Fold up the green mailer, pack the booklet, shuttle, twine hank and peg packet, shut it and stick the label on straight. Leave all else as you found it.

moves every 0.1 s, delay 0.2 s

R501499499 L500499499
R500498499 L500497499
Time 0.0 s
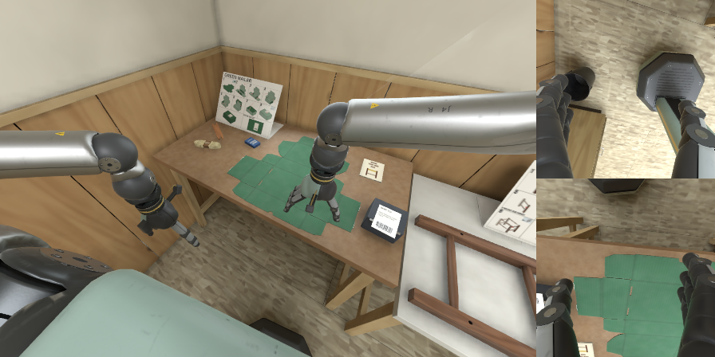C547 R534622333499600501406499535126t500425645i523574647m500574647r477574647e588524288 L430634317501600499594499465126t500576645i523426647m500426647r477426647e370534286 E521546

R500494498e499495501 L501494499e500497501
R500488498e499489501 L501488499e500492501
R501483499e499484501 L500483498e500486501
R501479499e499481501 L500479498e500482501
R501475498e499478500 L501474499e500478500
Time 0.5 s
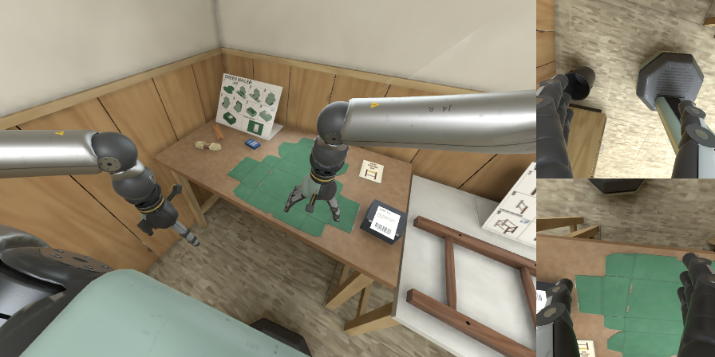C547 R534622333500600501406499535126t500425645i523574647m500574647r477574647e588524288 L430634317501600499594499465126t500576645i523426647m500426647r477426647e370534286 E521546

R500474498e499478500 L501473499e500478499
R500477498e499480500 L500477498e500480500
R501478499e499480501 L500479498e500481501
R501479499e499479501 L500479498e500481501
R501479499e499479501 L500478499e500481501
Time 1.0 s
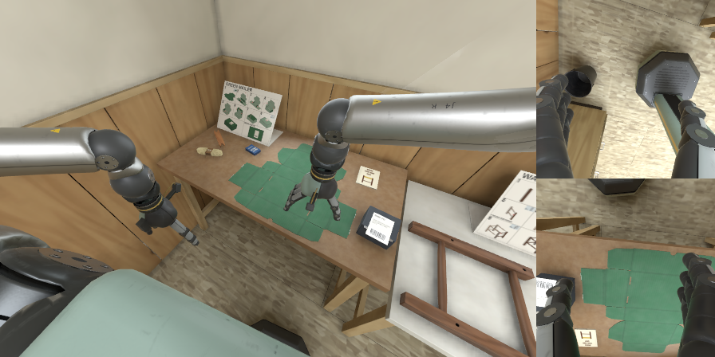C547 R534621333499600501406499535126t500425645i523574647m500574647r477574647e588523288 L430632317501600499594499465126t500576645i523426647m500426647r477426647e370533285 E521546

R501478498e499479501 L500477499e500480501
R500477498e499479501 L501477498e500480501
R500477498e498479501 L501478498e500480501
R501477499e498479500 L500478498e500480501
R501480499e499481501 L500479499e500482501
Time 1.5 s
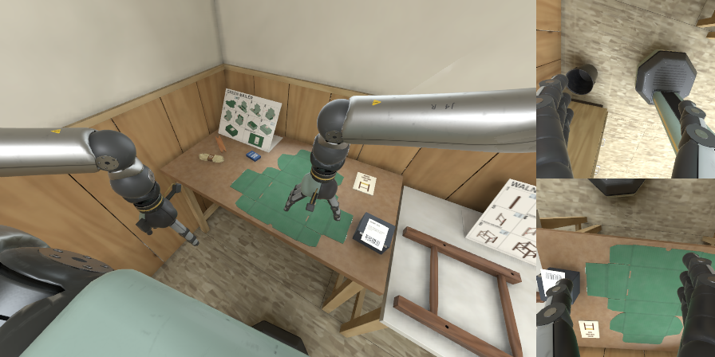C547 R534621333499600501406499535126t500425645i523574647m500574647r477574647e588523288 L430632317501600499594499465126t500576645i523426647m500426647r477426647e370533285 E521546

R501480498e499481501 L501479499e500482501
R501479498e499481501 L501479499e500482501
R501479499e499481501 L500480498e500483501
R500480499e498480501 L500479498e500482501
R500480498e498480501 L500479499e500482501
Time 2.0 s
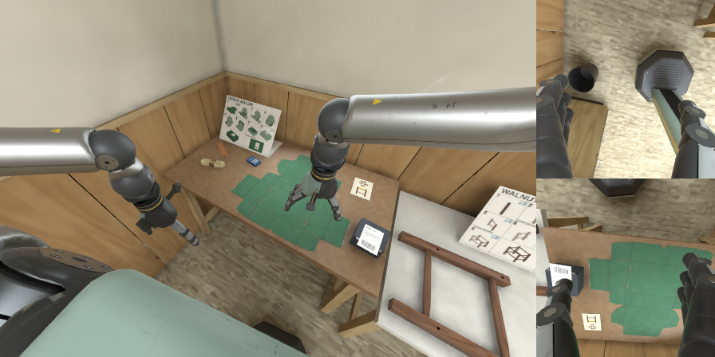C547 R534620333499600501406499535126t500425645i523574647m500574647r477574647e589523288 L430632317501600499594499465126t500576645i523426647m500426647r477426647e370533285 E521546

R500479498e499480501 L500478499e500482501
R501479498e499480501 L501479498e500482502
R501481498e499481502 L501481498e500483503
R501486498e499485502 L501487498e500488503
R500492499e498491502 L500492499e500493502
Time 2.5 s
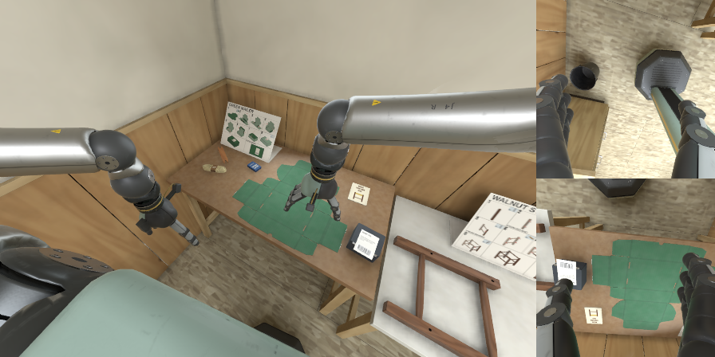C547 R534621333500600501406499535126t500425645i523574647m500574647r477574647e589523288 L430633317501600499594499465126t500576645i523426647m500426647r477426647e370533285 E521546

R500497499 L500496499
hold
hold
hold
hold
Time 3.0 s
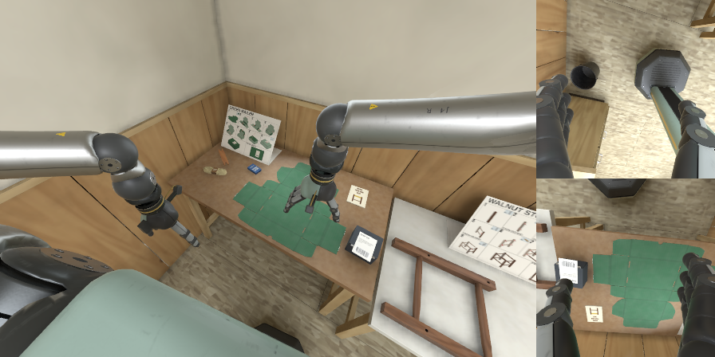C547 R534623333500600500406499535126t500425645i523574647m500574647r477574647e588524288 L430634317501600499594499465126t500576645i523426647m500426647r477426647e370534286 E521546

B501501500
B505507498
B512517496
B519527494
B525535492
L497502503 B530542491
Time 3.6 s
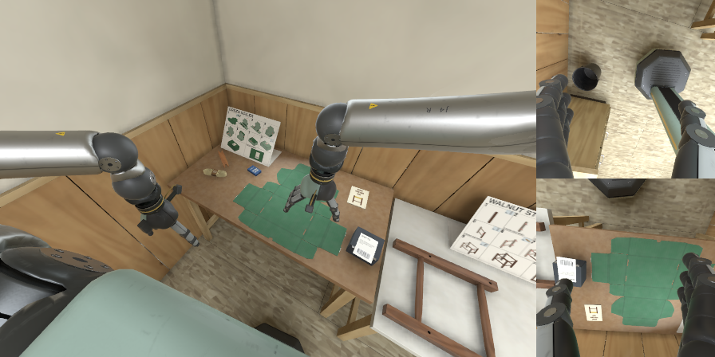C547 R533622334499600501406499535126t500425645i523574647m500574647r477574647e586524291 L429634318501600500594499465126t500576645i523426647m500426647r477426647e368534288 E521546

B534548490
B537552488
B538553487
B538553488
B536551489
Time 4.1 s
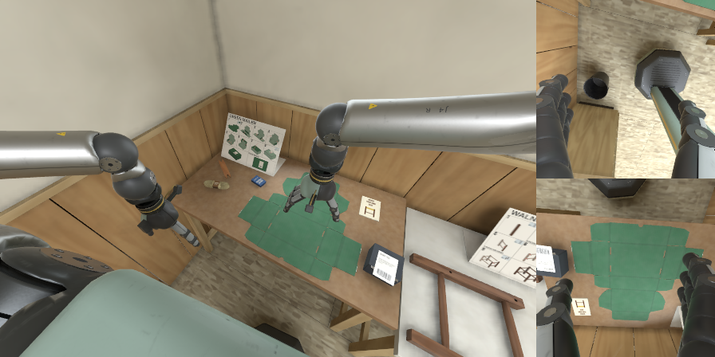C547 R534623333500600501406499535126t500425645i523574647m500574647r477574647e588524289 L430634317501600499594499465126t500576645i523426647m500426647r477426647e370534286 E521546

B534547490
B530541491
B524534492
B518526494
B511516496
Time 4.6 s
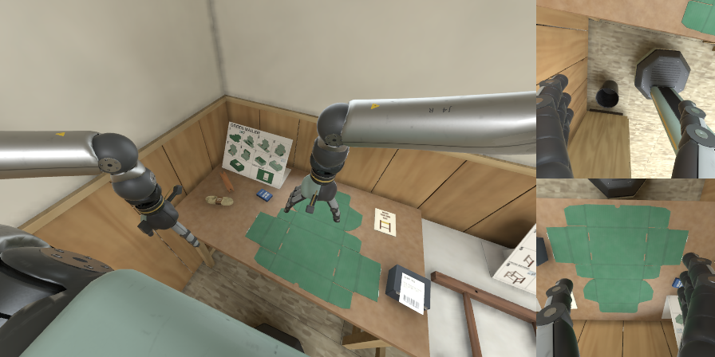C547 R535623332500600500406500535126t500425645i523574647m500574647r477574647e590524287 L431634316501600499594499465126t500576645i523426647m500426647r477426647e371534284 E521546

hold
hold
hold
hold
hold
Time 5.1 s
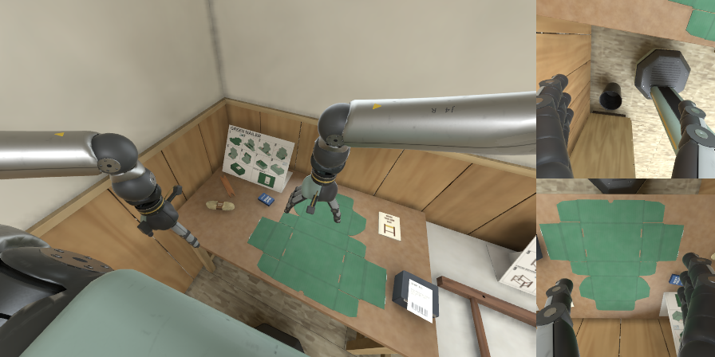C547 R534622332499600501406499535126t500425645i523574647m500574647r477574647e589524288 L430634316501600500594499465126t500576645i523426647m500426647r477426647e370534286 E521546

hold
hold
hold
hold
E498500
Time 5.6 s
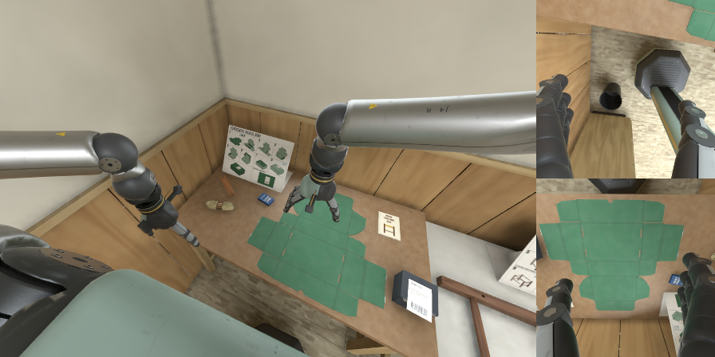C547 R534623333500600500406500535126t500425645i523574647m500574647r477574647e589524288 L430634316501600499594499465126t500576645i523426647m500426647r477426647e370534285 E521546

E482497
R500500499 E455493
E430489
E422487
E437489
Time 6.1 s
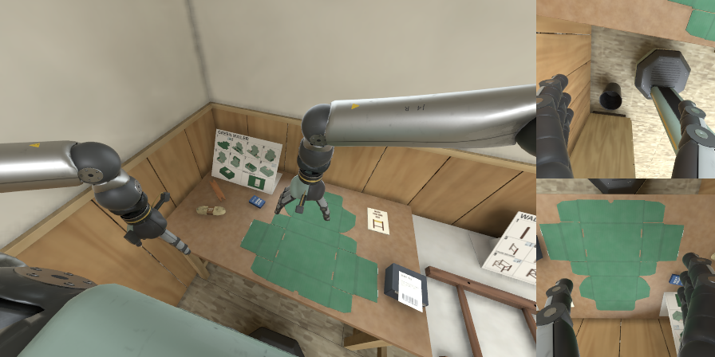C546 R518623336499600500402499521126t500425645i523574647m500574647r477574647e579524300 L418635305501600499598499479126t500576645i523426647m500426647r477426647e363534265 E513545

hold
hold
hold
hold
hold
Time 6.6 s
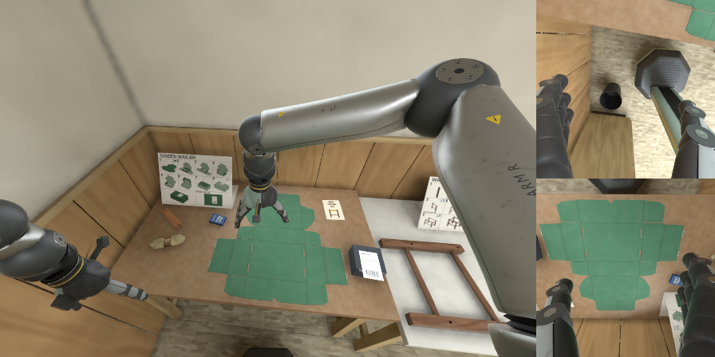C544 R495624337499600500400499499126t500425645i523574647m500574647r477574647e561525315 L403635285501600500600499500126t500576645i523426647m500426647r477426647e358535234 E500543

hold
hold
R514516505 L508505506501492499500e498517510
R525531511 L513510512502485499500
R523528510501500501500 L512509511501487499500
R515516506502500501500 L508505507501493500500
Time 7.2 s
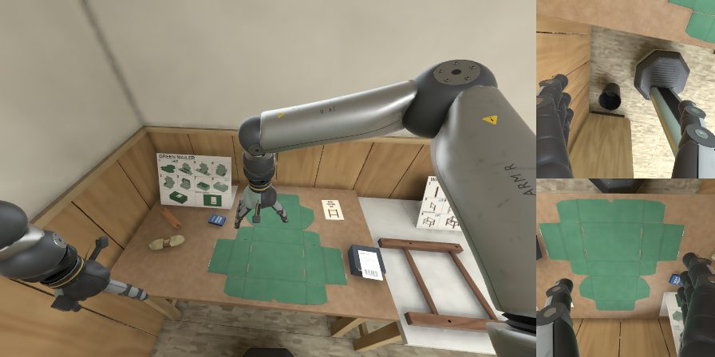C543 R498629339500600500400500499126t500425645i523574647m500574647r477574647e565529317 L405637287502600501600498509126t500576645i523426647m500426647r477426647e357542238 E500543

R510510502502500501500 L505503502501495500500
R508508500502500501500 L503503501501495500500
R509508501503500501500 L503503502501495500500
R510510503 L504503502501495499500e500516504
R510510503502500500500 L505502503501495499500e500509504
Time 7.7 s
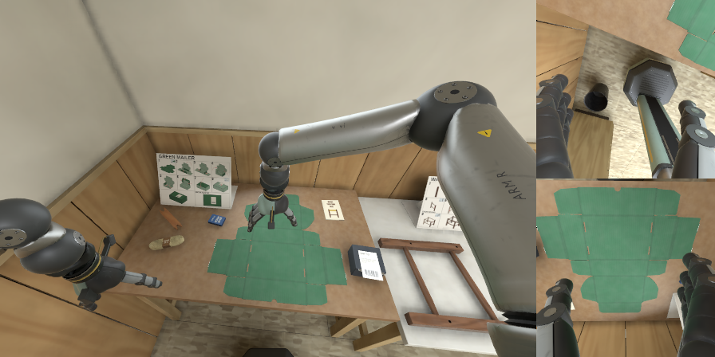C544 R505637342498600503400498499126t500425645i523574647m500574647r477574647e570533317 L408640290503600502597497522126t500576645i523426647m500426647r477426647e356556239 E500543

R512513505503501501500 L507503506501494500500e501512509
R519522507506501503500 L511507509501490499500e502514515
R526530510508501503500 L514510513502486499500e503515518
R530534512509501504500 L517512516502483498500e505517521
R532536513510500504500 L517512517502482498500e505517520
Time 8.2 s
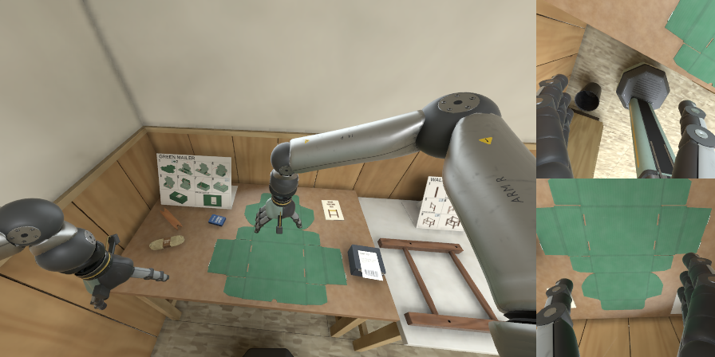C544 R512647346496599511400496500126t500425645i523574647m500574647r477574647e578539317 L412643294504600504593495535126t500576645i523426647m500426647r477426647e357562244 E500543

R534538513510500504500 L516512516502482498500e506517519
R534537514510501504500e535533491 L516512516502481497500e506511519
R534536514510501504500e536537487 L516512516502481497500e506509519
R534536514510501504500e537540483 L516512517502482497500e507507520
R534537514511501505500e534538480 L517512517502482497500e507507520
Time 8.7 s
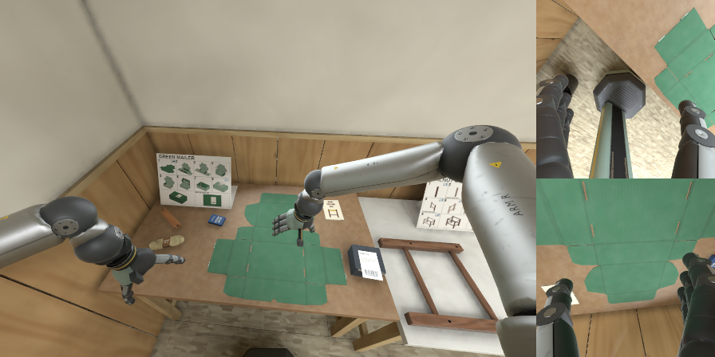C544 R529667354490596528401489500126t500425645i523574647m500574647r477574647e595554313 L420650304506599509575489565126t500576645i523426647m500426647r477426647e360568254 E500543

R534538514511501505500e532539477 L516511518502482496500
R533538515508500503500e521535481 L516511517501482496500
R531539515504500502500e508527489 L516512516501482496500
R522539513e498528494 L516512518502482496500
R512540509e493533494 L515512518501482496500
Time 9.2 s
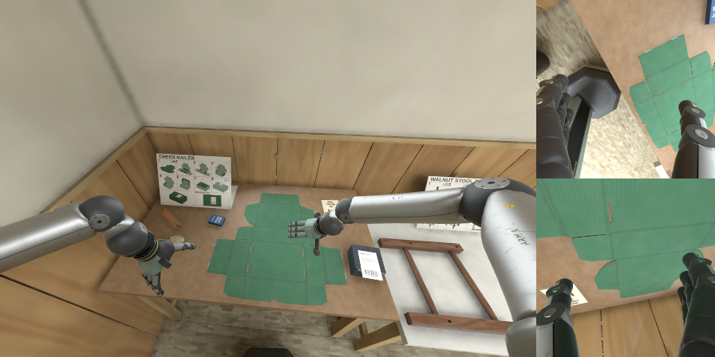C544 R547687363485589542401483500126t500425645i523574647m500574647r477574647e607573304 L428657314509599513548484586126t500576645i523426647m500426647r477426647e364574264 E500543

R505538506 L515511518501482496500
R502534504 L516511517501482495500
R500520502 L516511517501482495500
L516510518501482495500
R500499499 L515510518501482495500
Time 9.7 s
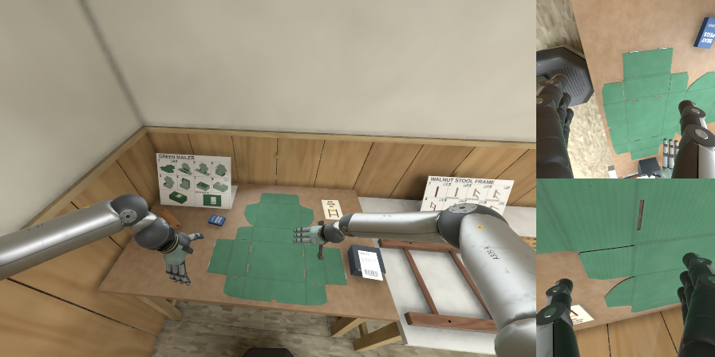C544 R552708367484589543402483499126t500425645i523574647m500574647r477574647e602587302 L436664324511598518515480597126t500576645i523426647m500426647r477426647e369581271 E500543

L516510518501482495500
L516511518501482495500
L516511518501482494500
L515511518500482494500
L515510518500482494500
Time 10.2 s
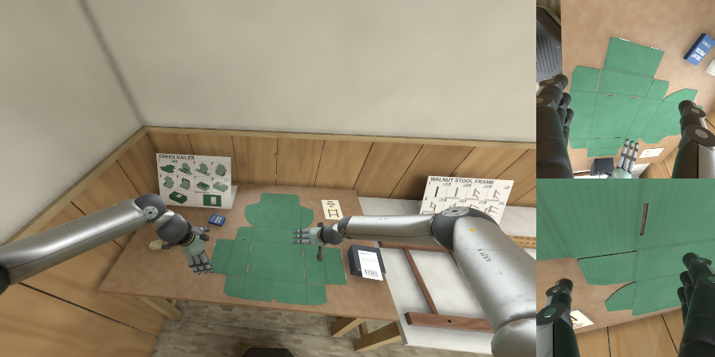C544 R552708367484589543402483499126t500425645i523574647m500574647r477574647e602587302 L445670335514596523480480596126t500576645i523426647m500426647r477426647e376588277 E500543

L515510518501483494500
L515510518501483494500
L515510518500483493500
L515510518500483493500
L515511519500482493500
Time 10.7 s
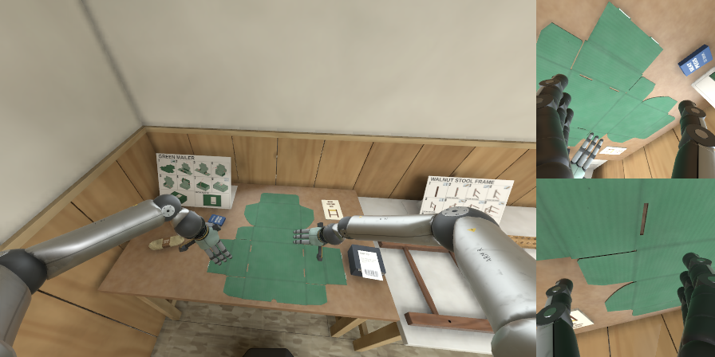C544 R552708367484589543402483499126t500425645i523574647m500574647r477574647e602587302 L453676345516595528448484584126t500576645i523426647m500426647r477426647e383595281 E500543

L515511518500483493500
L515511518500483493500
L515511518500483493500
L514511518499483493500
L514512518499483492500
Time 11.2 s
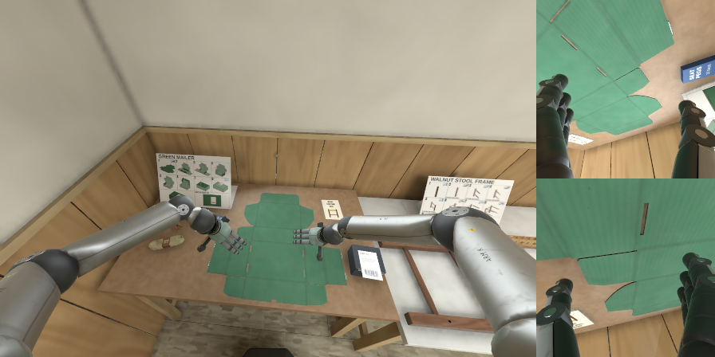C544 R552708367484589543402483499126t500425645i523574647m500574647r477574647e602587302 L461683356519593533422494562126t500576645i523426647m500426647r477426647e392602284 E500543

L514512518500483492500
L513513517500483492500
L512515516499483492500
L511517515499484492500
L509521513500486493500
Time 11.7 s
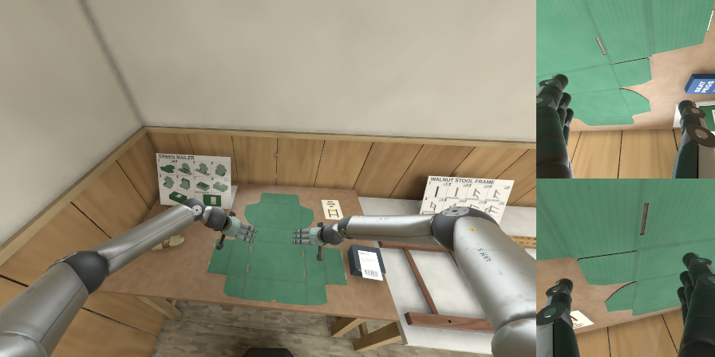C544 R552708367484589543402482499126t500425645i523574647m500574647r477574647e602587302 L468690367521590537406508534126t500576645i523426647m500426647r477426647e402609286 E500543

L505526509500489495500
L502530505500494497500
L501531503
L500521501
hold
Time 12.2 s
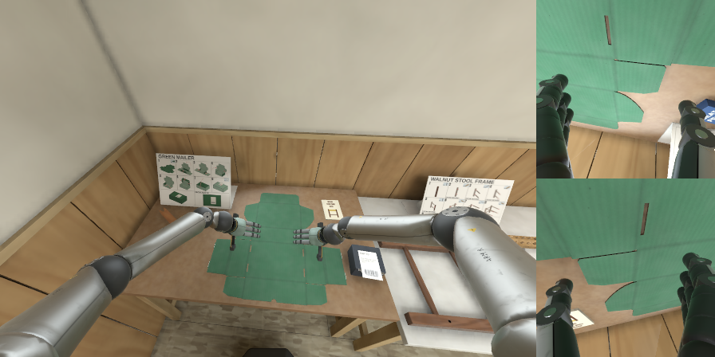C544 R552708367484589543402482499126t500425645i523574647m500574647r477574647e602587302 L471704373522589540403517515126t500576645i523426647m500426647r477426647e411615286 E500543

L499499499
hold
hold
hold
hold
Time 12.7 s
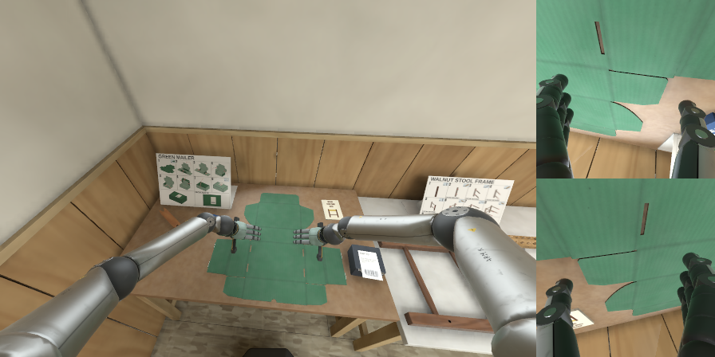C544 R552708367484589543402482499126t500425645i523574647m500574647r477574647e602587302 L471708373522589540403517516126t500576645i523426647m500426647r477426647e412615286 E500543

L500498499
R500498498
hold
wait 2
R502506500 L500505499
R503512500 L501511498
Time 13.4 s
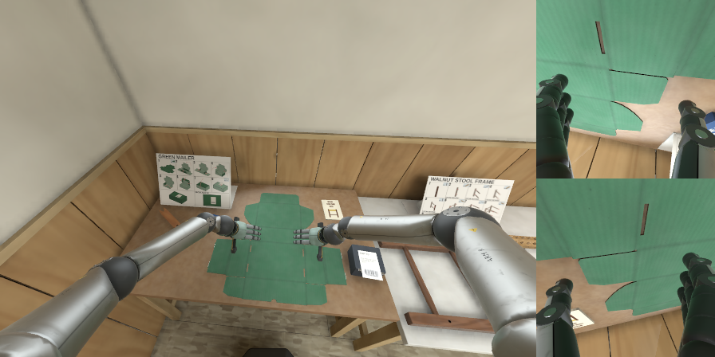C544 R552708367484589543402482499126t500425645i523574647m500574647r477574647e602586302 L471708373522589540403517516126t500576645i523426647m500426647r477426647e412615286 E500543

R502513499 L502512498
R501510499 L501510499
R500505499 L501505499
hold
hold
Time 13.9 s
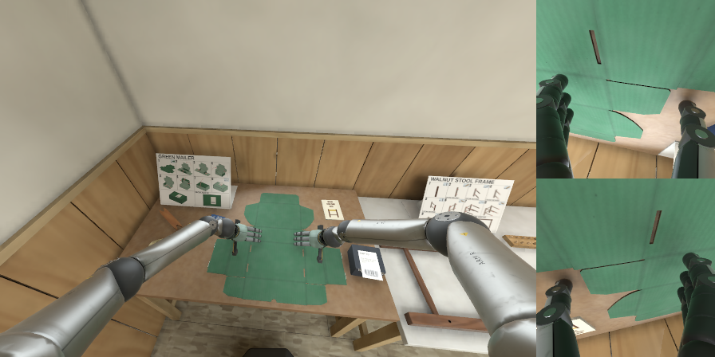C544 R553713367484589543401483499126t500424645i523574647m500574647r477574647e600590301 L472713373522589540403517516126t500576645i523426647m500426647r477426647e415617286 E500543

hold
R501502499 L499500499
L499501499
L500502499
R500501498t500501501 L501502498
R497502496 L504502496
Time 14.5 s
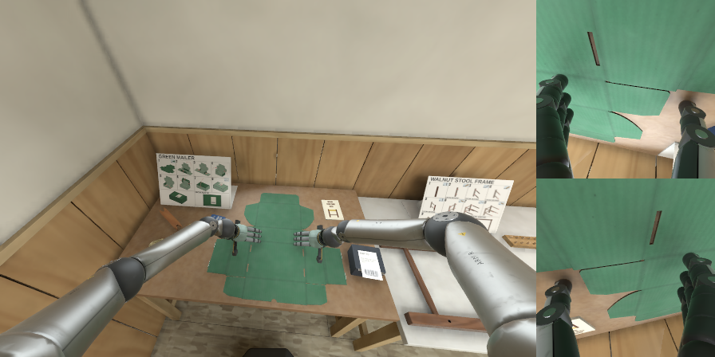C544 R553713368485589543401483499126t500424645i523574647m500574647r477574647e599591302 L472713373522589540403517516126t500576645i523426647m500426647r477426647e416617287 E500543

R493502494 L507501493
R491502490t500503501 L507501490t500498501
R492501487 L505501487
R491501484499500501500t500505502 L500501484498500499500t500497501
R491502483497500501500 L494501483497499499500t500496501
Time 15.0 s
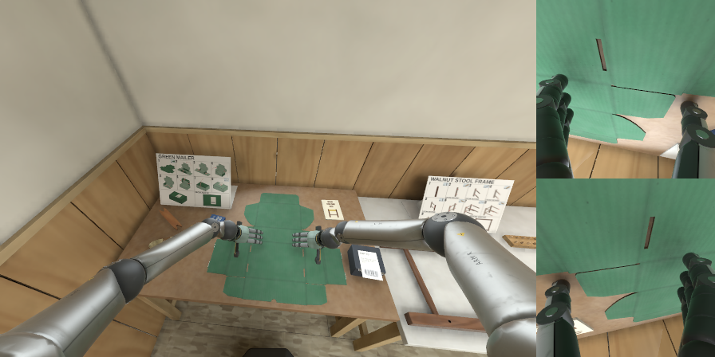C544 R550714365485589544401484499126t500422644i523574647m500574647r477574647e599591301 L474714371521589541403516516126t500578644i523426647m500426647r477426647e415618285 E500543

R489502481496500502500t500505501 L489501482497499499500
R487502479496500502500 L487501479496500499500t500497501
R485502476496500502500 L485502477495500499500
R483502474495501502500t500506502 L484502476495500499500t500499501
R483502473494501502500 L483502474495499499500
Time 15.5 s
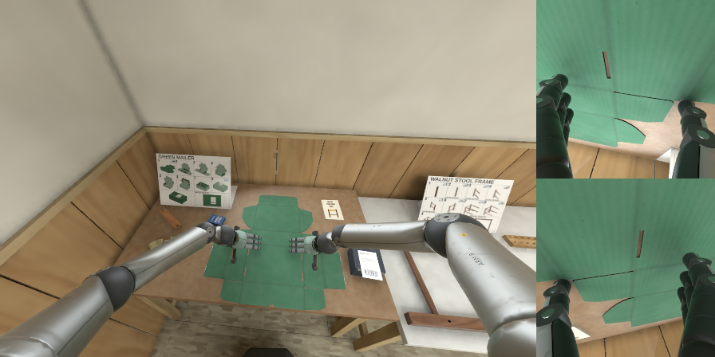C544 R545714357485591540401484499126t500423644i523574647m500574647r477574647e600591301 L470713362521591536403517515126t500575645i523426647m500426647r477426647e408618280 E500543

R482501473494500503500t500506503 L483502473494499499500t500500501
R482501472495500503500 L483502473494500499500
R483502473495501502500 L483502473494500499500
R484502474494501502500t500506503 L483502474494499499500
R484502474494500502500 L483502475495499499500t500499500
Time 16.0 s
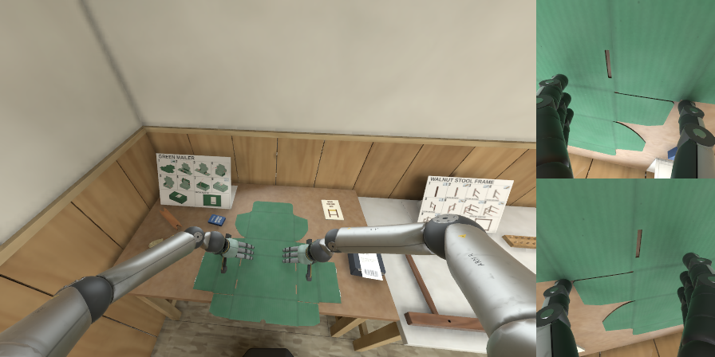C544 R537713344484593532401483501126t500424644i523574647m500574647r477574647e599592301 L462713350521593529402518514126t500575645i523426647m500426647r477426647e399617274 E500543

R484502475495500502500 L485502476495500500500
R485502477496500502500 L487502478495500500500
R488502480496501503500 L488501481496499499500
R490501484497501503500 L490501484496499499500
R494502489 L495502489
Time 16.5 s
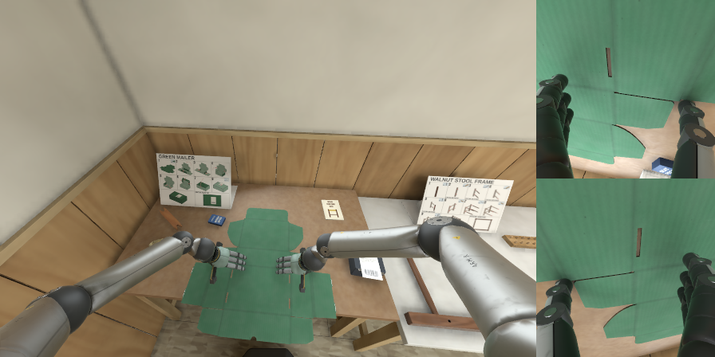C544 R529714333485596524401484502126t500424645i523574647m500574647r477574647e597595301 L455713338520596521402517512126t500575645i523426647m500426647r477426647e393615269 E500543

R498502494499500502500 Lt500500499
hold
hold
R500490498499499502500t500504501i500499500m500499500r500499500 L502488496499501499500t500499501
R502478499499497503500t500505500i500495500m500495500r500495500 L507476492499502499500
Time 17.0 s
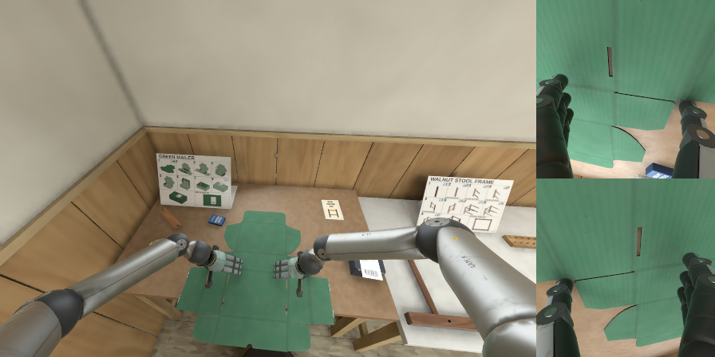C544 R527713330484596523401483502126t500425645i523574647m500574647r477574647e596595301 L453714335519596519402518511126t500576644i523426647m500426647r477426647e392615269 E500543

R507475505501492504500t500506499i500492500m500492500r500492500 L519478484500504501500
R511480508501487505500t500508499i500490500m500490500r500490500e518480499 L532490473499508503500
R513485510501484505500t500509499i500490500m500490500r500490500e515481500 L540497468499510504500
R513488512501484505500t500508499i500490499m500490499r500490499e513484499 L540498469499510504500
R512490511501484505500t500506499i500489499m500489499r500489499e511487498 L540499468498510504500
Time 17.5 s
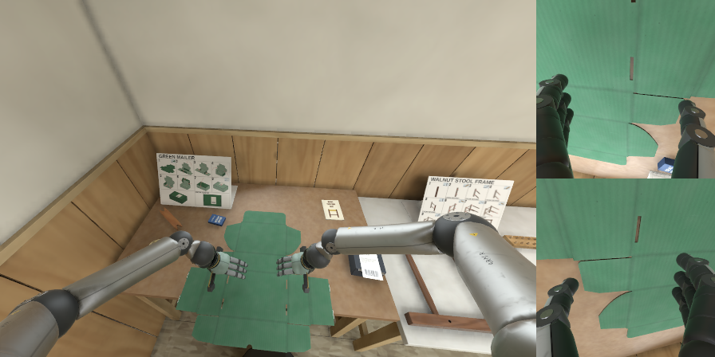C544 R530704333476595520403478488111t500434646i523563647m500563647r477563647e605586301 L463706327519597516403515520126t500575645i523426647m500426647r477426647e393616269 E500543

R511490511501484505500t500506500i500489500m500489500r500489500e509488498 L539499469499510504500t500501500
R511490511502484505500t500506500i500489500m500489500r500489500e507489499 L539499468499510504500
R512490510501484505500t500508500i500489500m500489500r500489500 L538500468499510504500
R512489511501484505500t500509500i500489500m500489500r500489500 L532506474499508504500
R511489511501484505500t500510500i500495500m500495500r500495500 L524512480499506503500
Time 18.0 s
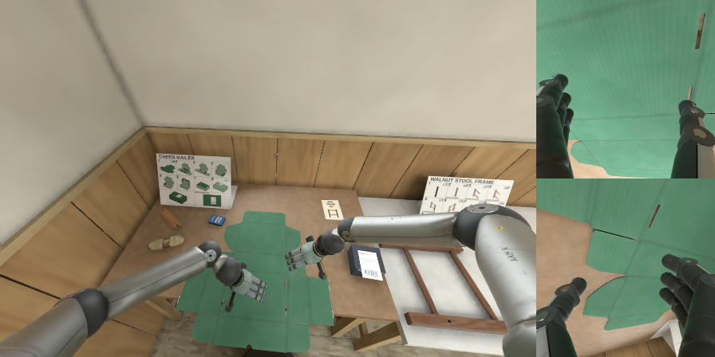C544 R536699339462592513414470459085t500444645i523547647m500547647r477547647e610580300 L484706310514598511408509537126t500576645i523426647m500426647r477426647e406623272 E500543

R510490511501484504500t500510500i500496500m500496500r500496500 L513518488499504501500
R509491510501485504500t500510500 L504519495
R505493506501490503500t500501500i500497500m500497500r500497500 L499513499500500500500
R501497501t500512498i500491499m500491499r500491499 L498504499
Rt500502499i500499500m500499500r500499500
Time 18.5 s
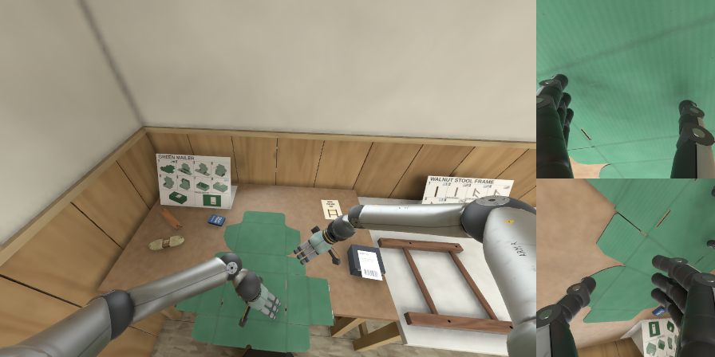C544 R541694345453588502432465436064t500456645i523539646m500539646r477539646e610576301 L492714303511599509411506545126t500576645i523426647m500426647r477426647e413626272 E500543

Rt500504499i500500501m500500501r500500501
Rt500499501i500504501m500504501r500504501
hold
R499500499
hold
R499500499
